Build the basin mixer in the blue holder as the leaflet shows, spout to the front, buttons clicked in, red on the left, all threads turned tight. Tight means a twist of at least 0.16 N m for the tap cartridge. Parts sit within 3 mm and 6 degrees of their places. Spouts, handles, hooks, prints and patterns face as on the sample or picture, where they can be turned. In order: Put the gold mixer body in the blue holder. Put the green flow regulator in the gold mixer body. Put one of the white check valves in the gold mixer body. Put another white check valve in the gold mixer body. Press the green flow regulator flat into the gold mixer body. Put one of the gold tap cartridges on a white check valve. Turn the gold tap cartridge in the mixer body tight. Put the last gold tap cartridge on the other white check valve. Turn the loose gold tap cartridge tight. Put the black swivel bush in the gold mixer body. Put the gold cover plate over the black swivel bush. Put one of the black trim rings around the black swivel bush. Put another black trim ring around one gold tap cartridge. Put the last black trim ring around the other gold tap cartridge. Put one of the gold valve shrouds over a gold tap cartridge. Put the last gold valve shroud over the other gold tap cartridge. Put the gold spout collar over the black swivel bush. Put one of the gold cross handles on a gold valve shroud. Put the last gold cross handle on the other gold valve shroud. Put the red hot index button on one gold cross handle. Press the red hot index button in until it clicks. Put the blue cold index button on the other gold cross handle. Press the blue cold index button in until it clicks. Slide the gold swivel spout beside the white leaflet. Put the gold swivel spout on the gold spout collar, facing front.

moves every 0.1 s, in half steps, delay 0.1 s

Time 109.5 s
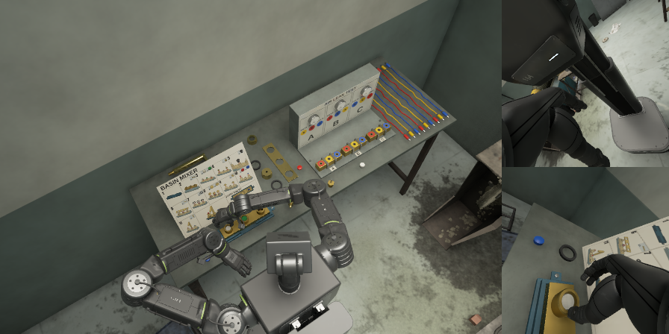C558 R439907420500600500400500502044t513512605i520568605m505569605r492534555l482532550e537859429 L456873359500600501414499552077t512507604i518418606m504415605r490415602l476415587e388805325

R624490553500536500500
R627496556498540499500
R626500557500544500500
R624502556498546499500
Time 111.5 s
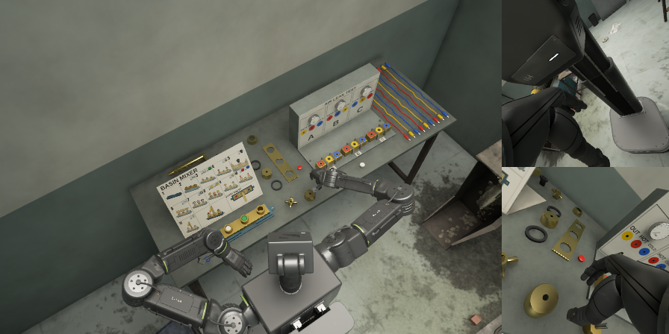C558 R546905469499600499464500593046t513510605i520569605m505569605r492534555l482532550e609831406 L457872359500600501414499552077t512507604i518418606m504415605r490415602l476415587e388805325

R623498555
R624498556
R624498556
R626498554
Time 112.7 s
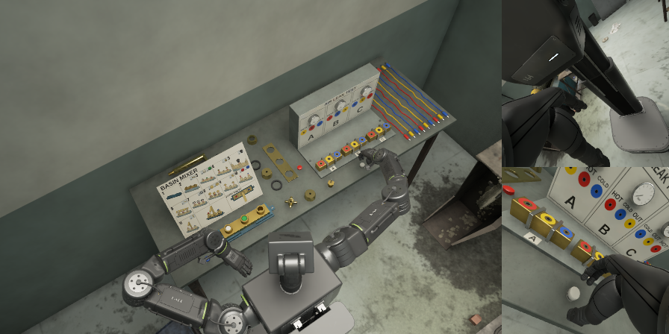C558 R605914496498600499464500593046t513510605i520569605m505569605r492534555l482532550e607837409 L457872359500600501414499552077t512507604i518418606m504415605r490415602l476415587e388805325

R498520496
hold
hold
hold
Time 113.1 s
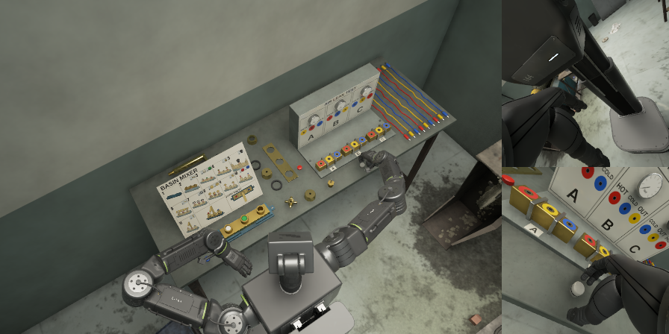C558 R605918496499600500464500593046t513510605i520569605m505569605r492534555l482532550e604841410 L457872359500600501414499552077t512507604i518418606m504415605r490415602l476415587e388805325

hold
R500498497
R497498500501500498500
R494496508
R492496514
R489496517
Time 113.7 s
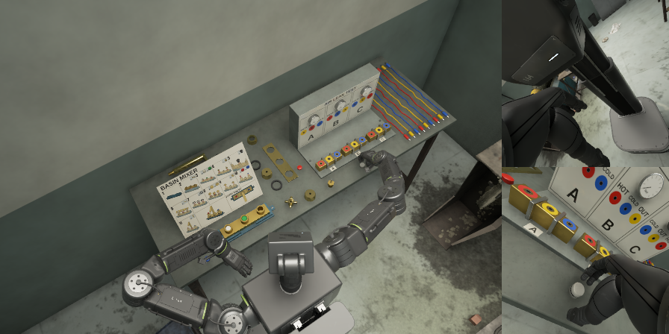C558 R605918497500600500464500593046t513510605i520569605m505569605r492534555l482532550e604841410 L457872359500600501414499552077t512507604i518418606m504415605r490415602l476415587e388805325

R492498514501500498500
R494498508
hold
hold
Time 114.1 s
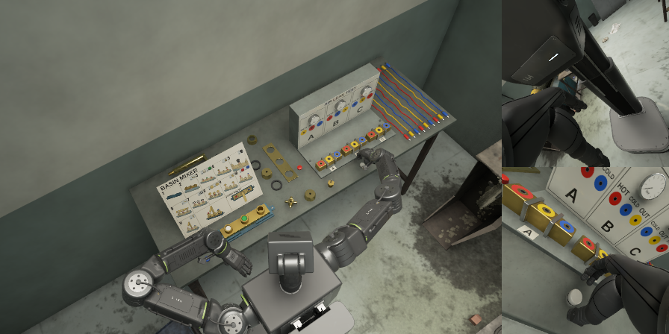C558 R603918500500600500464500593046t513510605i520569605m505569605r492534555l482532550e602843412 L457872359500600501414499552077t512507604i518418606m504415605r490415602l476415587e388805325

hold
hold
hold
R497496495
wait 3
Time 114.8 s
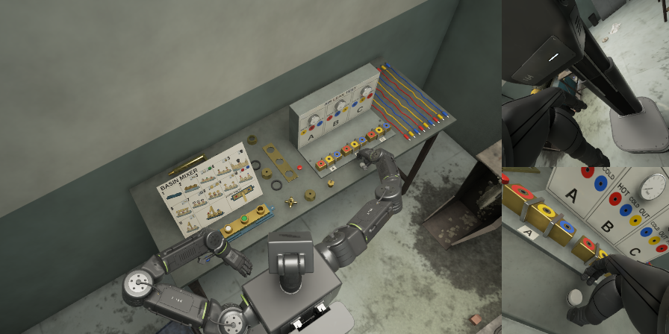C558 R603918500500600500464500593046t513510605i520569605m505569605r492534555l482532550e602842412 L457872359500600501414499552077t512507604i518418606m504415605r490415602l476415587e388805325

hold
R498504499t500505499i500495500m500495500e491502511
R500512500
R500518500t500505500i500495500m500495500
R501522498500502500500t500504500i500495500m500495500
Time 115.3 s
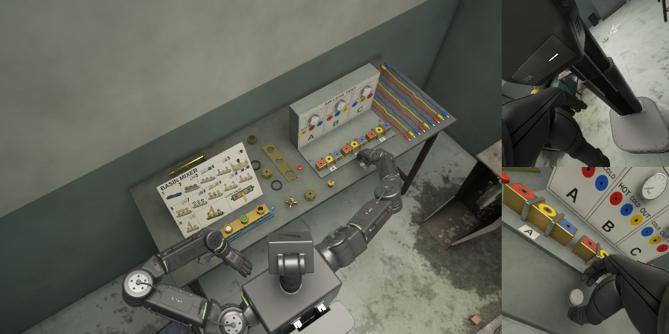C558 R603918500500600500464500593042t513512605i520566605m505567605r492534555l482532550e601842413 L457872359500600501414499552077t512507604i518418606m504415605r490415602l476415587e388805325

R500518497t499504500i500495500m500495500
R500512497t499504500i500495500m500495500
R500504497500500500500t500504500i500495500m500495500
Rt500504500i500495500m500495500
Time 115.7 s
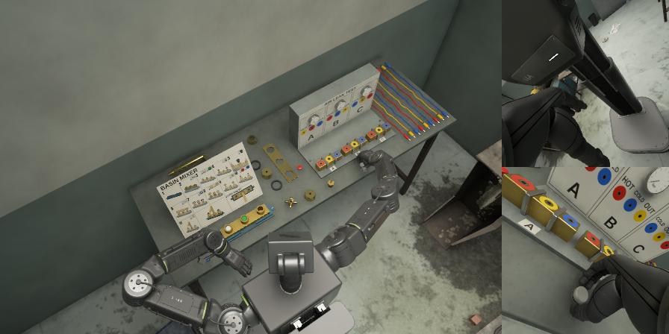C558 R603922500500600500465500594031t513517604i520560605m505560605r492534555l482532550e599845414 L457872359500600501414499552077t512507604i518418606m504415605r490415602l476415587e388805325

Rt500504500i500495500m500495500
Rt500504500i500495500m500495500
Rt500504500i500495500m500495500
Rt500499500i500495500m501500500
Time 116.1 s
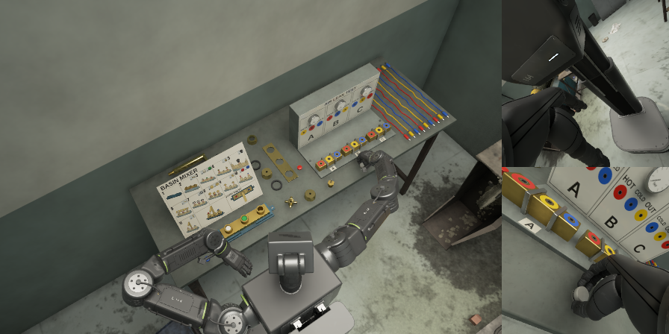C558 R603923500500600500465500594020t513521605i520554605m505554605r492534555l482532550e599845414 L457872359500600501414499552077t512507604i518418606m504415605r490415602l476415587e388805325

Rt500504499i500499499m500499499
Rt501510497i499497498m500497498r500500499l500501499
Rt501512497m500496498r500500497l501500498
hold
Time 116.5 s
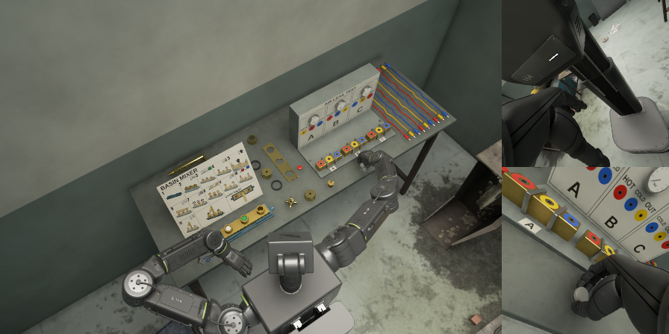C558 R603922500500600500465500594019t512521605i520552605m505553605r492534555l482532550e599845414 L457872359500600501414499552077t512507604i518418606m504415605r490415602l476415587e388805325

Rt501509498i500496499m500495498l501500498
Rr500500498l501500498
Rr500500498
Ri499495499r500500498l500500498
hold
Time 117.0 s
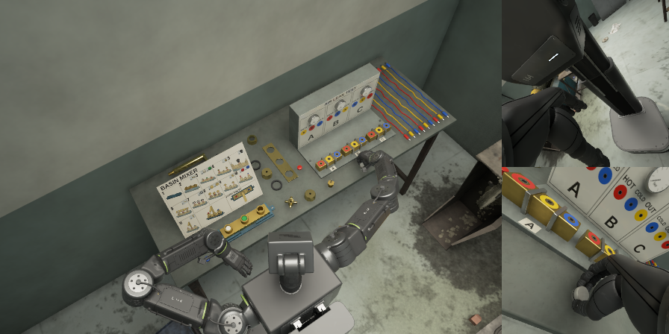C558 R603923500500600500465500594017t513523604i520552605m506553605r492534551l483533547e599845414 L457872359500600501414499552077t512507604i518418606m504415605r490415602l476415587e388805325

Rt501510498r500500498l500500498
hold
R497494498
R494480495r500501498l500501499
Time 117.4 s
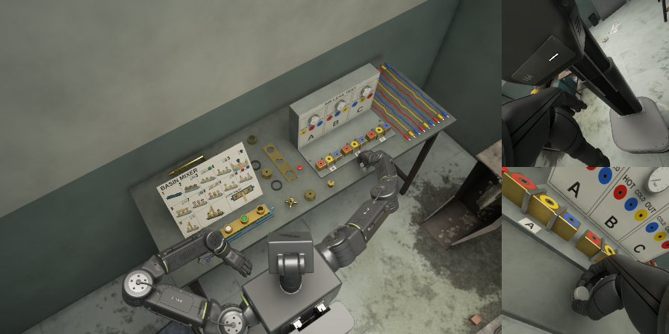C558 R603923500500600500465500594017t513523604i520552605m506553605r492534549l482533545e599845414 L457872359500600501414499552077t512507604i518418606m504415605r490415602l476415587e388805325

R486462489
R464448468500496500500
R439444448500492500500r500501499l500501499
R417446431500486500500t501512497i499494498m499494498
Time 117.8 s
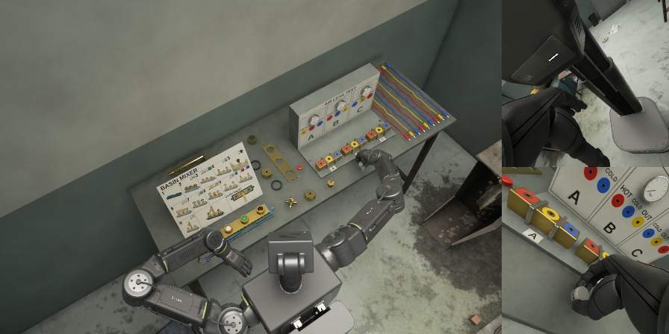C558 R600917497500600500464500593017t513523604i520552605m506553605r492535548l482534544e603840412 L457872359500600501414499552077t512507604i518418606m504415605r490415602l476415587e388805325

R405450424499484502500t501513496
R399452422500484503500r499501499l500501500
R399456422499484502500m500494498
R397456420499482502500
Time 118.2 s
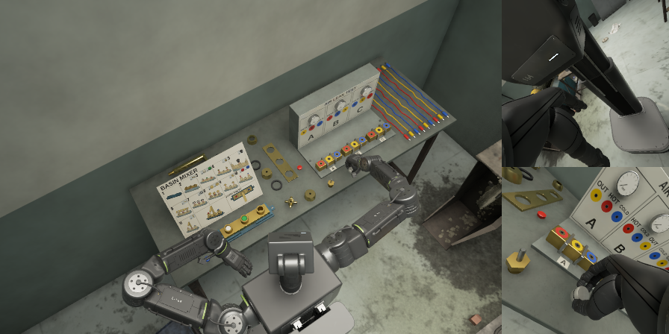C558 R584909485500600500456500590016t513523604i520552605m505553605r492536547l482535543e611829403 L457872359500600501414499552077t512507604i518418606m504415605r490415602l476415587e388805325

R397458420499480502500
R397458420499480502500
R396460422499480502500
R393462425499480502500
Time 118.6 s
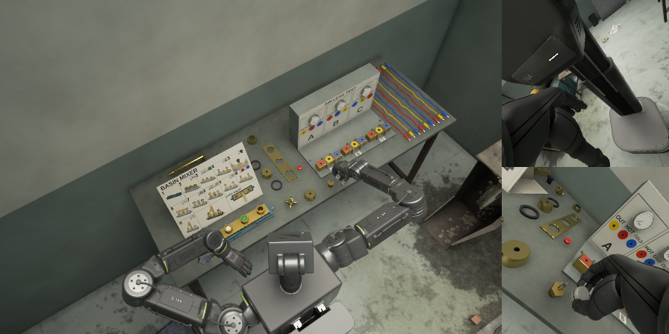C558 R569902474500600500448500585016t513523604i520552605m505553605r491536547l482535543e615823398 L457872359500600501414499552077t512507604i518418606m504415605r490415602l476415587e388805325

R391466428500480500500
R387470433500480500500
R383474438500480500500
R380480445499478502500
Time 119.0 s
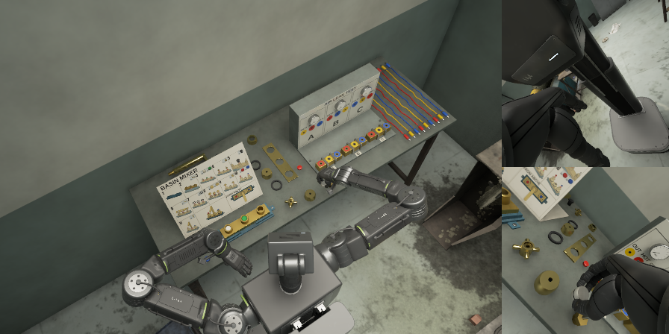C558 R548896460501600500437500578016t513523604i520552605m505553605r491536547l482535543e615821397 L457872359500600501414499552077t512507604i518418606m504415605r490415602l476415587e388805325

R378484451499478502500
R376490457499480502500
R373494460500480500500
R372496464500480500500e439562569
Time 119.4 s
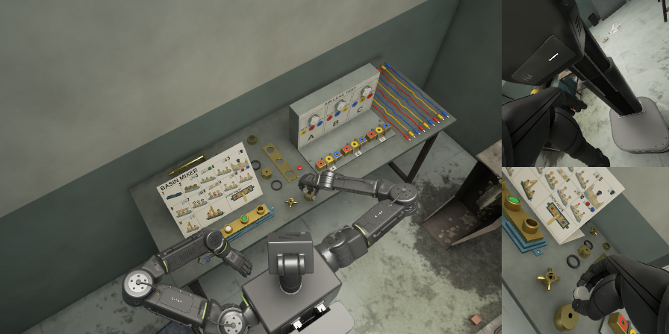C558 R527894452500600500428500569016t513523604i520552605m505553605r491536547l482535543e611828404 L457872359500600501414499552077t512507604i518418606m504415605r490415602l476415587e388805325

R371496466502480501500
R373496467502482501500
R373498467500482500500
R373504467499482502500
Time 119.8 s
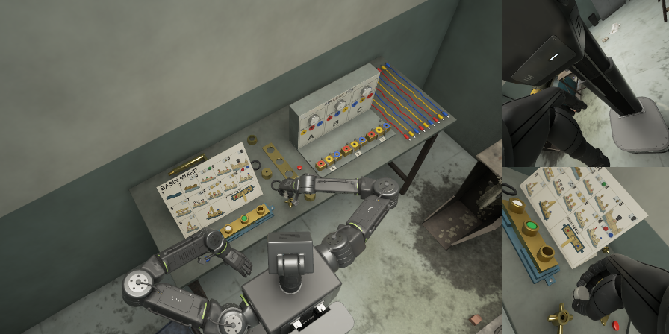C558 R508894448500600500421500561016t513523604i520552605m505553605r491536547l482535543e599839416 L457872359500600501414499552077t512507604i518418606m504415605r490415602l476415587e388805325

R374510468499484502500
R383526470502484501500
R399540473502486501500
R432552479
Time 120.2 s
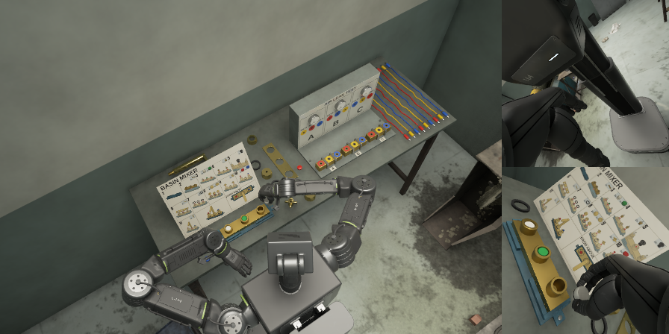C558 R484896442500600500415501552016t513523604i520552605m505553605r491536547l482535543e582849425 L457872359500600501414499552077t512507604i518418606m504415605r490415602l476415587e388805325

R466552488
R491538495500498500500
hold
hold
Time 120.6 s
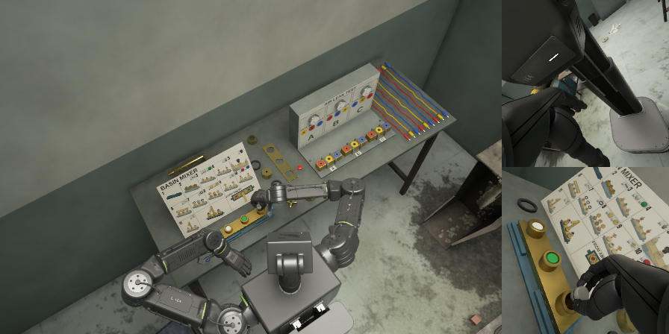C558 R477904440500600500413501550016t513523604i520552605m505553605r491536547l482535543e573855427 L457872359500600501414499552077t512507604i518418606m504415605r490415602l476415587e388805325

R501500498t500512497i498493498m500493497
hold
hold
hold
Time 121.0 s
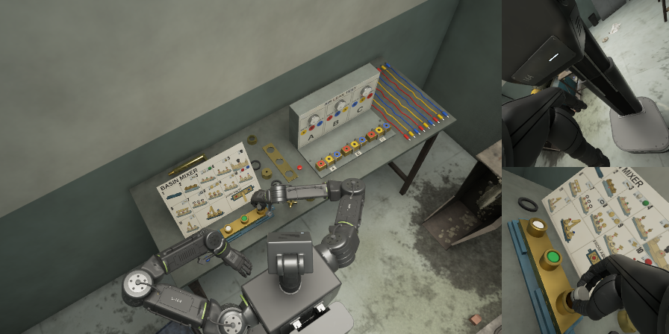C558 R477905440500600500413501549017t512523604i519552605m505553605r491536547l482535543e573856427 L457872359500600501414499552077t512507604i518418606m504415605r490415602l476415587e388805325

R503498500
hold
hold
hold
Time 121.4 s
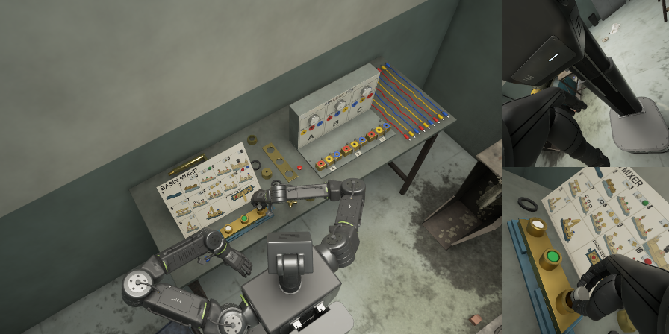C558 R478905440500600500413500549017t512523604i519552605m505553605r491536547l482535543e573855427 L457872359500600501414499552077t512507604i518418606m504415605r490415602l476415587e388805325

R501500498t502515495i499493497
R502502497502500501500t502517495i499492497m500492497
R501506496
R501510496i499491497
R501510496
